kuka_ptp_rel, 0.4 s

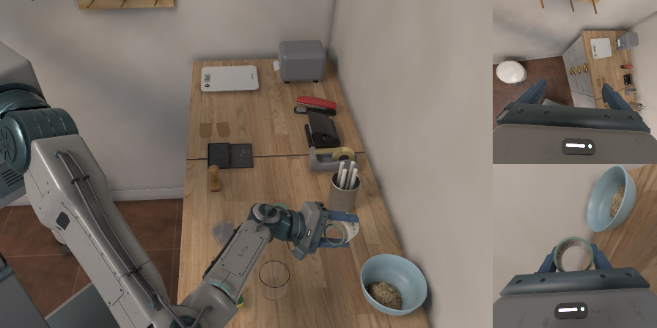R joints -24 65 111 -21 -59 -10, 503 -646 143, 72 -64 -28, -39 -4 -92, 59. L joints 24 105 135 98 -68 -102, 434 382 450, 55 -11 -83, 41 -83 38, 110. Torso joints 836. Camera -119 -891 957, 54 48 -69, 67 -75 0

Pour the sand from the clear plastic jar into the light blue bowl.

R: PTP_REL {A1 4.21, A2 -5.43, A3 2.99, A4 7.75, A5 -5.88, A6 -26.02}
R: GRIP(49.3)
L: PTP_REL {A1 0.04, A2 -0.05, A3 0.01, A4 -0.01, A5 -0.06, A6 0.01}
